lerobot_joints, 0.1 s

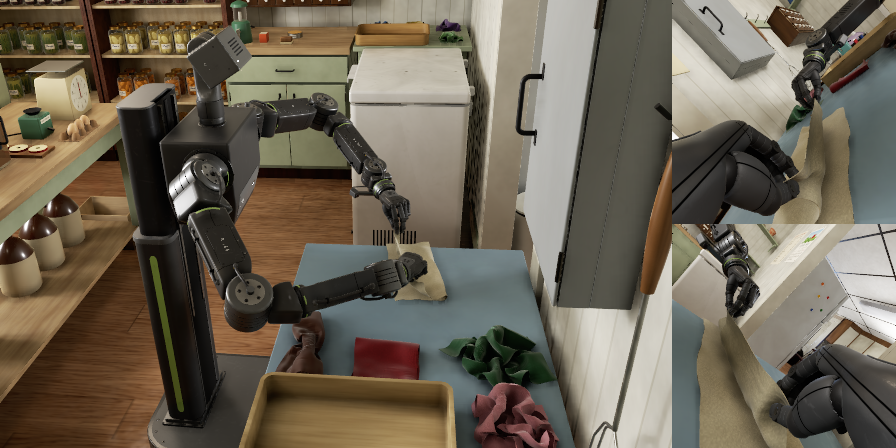R joints 43 50 -52 93 115 -38 -60, 549 -132 813, 22 46 -86, 35 78 51, 0, tips 13 37 103, 19 47 106, 5 46 104, -8 36 47, -18 35 43. L joints 77 60 -104 109 -17 5 90, 505 107 813, 26 -45 -86, -44 73 -52, 0, tips 14 -36 103, 20 -46 105, 5 -45 104, -9 -36 47, -18 -35 42. Torso joints 617. Base. Camera 561 -1469 1675, -13 87 -47, 99 13 -3
{"right_j1.pos": 42.5, "right_j2.pos": 50.2, "right_j3.pos": -51.9, "right_j4.pos": 93.1, "right_j5.pos": 114.8, "right_j6.pos": -38.4, "right_j7.pos": -60.1, "right_grip.pos": 0, "right_thumb_x.pos": 13.1, "right_thumb_y.pos": 37.0, "right_thumb_z.pos": 102.8, "right_index_x.pos": 19.5, "right_index_y.pos": 47.4, "right_index_z.pos": 105.6, "right_middle_x.pos": 4.5, "right_middle_y.pos": 46.1, "right_middle_z.pos": 104.1, "right_ring_x.pos": -8.4, "right_ring_y.pos": 36.3, "right_ring_z.pos": 47.1, "right_little_x.pos": -18.2, "right_little_y.pos": 35.1, "right_little_z.pos": 42.8, "left_j1.pos": 77.0, "left_j2.pos": 59.8, "left_j3.pos": -104.5, "left_j4.pos": 109.4, "left_j5.pos": -17.2, "left_j6.pos": 5.4, "left_j7.pos": 89.5, "left_grip.pos": 0, "left_thumb_x.pos": 13.6, "left_thumb_y.pos": -36.1, "left_thumb_z.pos": 102.8, "left_index_x.pos": 19.6, "left_index_y.pos": -46.4, "left_index_z.pos": 105.0, "left_middle_x.pos": 4.6, "left_middle_y.pos": -44.9, "left_middle_z.pos": 104.3, "left_ring_x.pos": -8.8, "left_ring_y.pos": -35.7, "left_ring_z.pos": 46.7, "left_little_x.pos": -18.3, "left_little_y.pos": -35.3, "left_little_z.pos": 42.4, "t1.pos": 616.8, "forward.pos": 0.0, "left.pos": 0.0, "turn_left.pos": 0.0}

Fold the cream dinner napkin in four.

{"right_j1.pos": 49.9, "right_j2.pos": 49.8, "right_j3.pos": -54.7, "right_j4.pos": 91.9, "right_j5.pos": 112.2, "right_j6.pos": -39.6, "right_j7.pos": -52.7, "right_grip.pos": 0, "right_thumb_x.pos": 14.2, "right_thumb_y.pos": 42.0, "right_thumb_z.pos": 100.7, "right_index_x.pos": 18.4, "right_index_y.pos": 41.5, "right_index_z.pos": 103.6, "right_middle_x.pos": 4.5, "right_middle_y.pos": 42.9, "right_middle_z.pos": 102.5, "right_ring_x.pos": -8.5, "right_ring_y.pos": 36.5, "right_ring_z.pos": 47.0, "right_little_x.pos": -17.9, "right_little_y.pos": 35.1, "right_little_z.pos": 42.8, "left_j1.pos": 88.1, "left_j2.pos": 56.7, "left_j3.pos": -110.9, "left_j4.pos": 104.5, "left_j5.pos": -15.6, "left_j6.pos": 9.7, "left_j7.pos": 94.8, "left_grip.pos": 0, "left_thumb_x.pos": 13.4, "left_thumb_y.pos": -42.0, "left_thumb_z.pos": 100.6, "left_index_x.pos": 18.6, "left_index_y.pos": -41.0, "left_index_z.pos": 102.9, "left_middle_x.pos": 4.6, "left_middle_y.pos": -42.4, "left_middle_z.pos": 103.1, "left_ring_x.pos": -8.9, "left_ring_y.pos": -35.9, "left_ring_z.pos": 46.6, "left_little_x.pos": -17.7, "left_little_y.pos": -34.5, "left_little_z.pos": 43.2, "t1.pos": 616.7, "forward.pos": 0.1, "left.pos": 0.0, "turn_left.pos": 0.0}
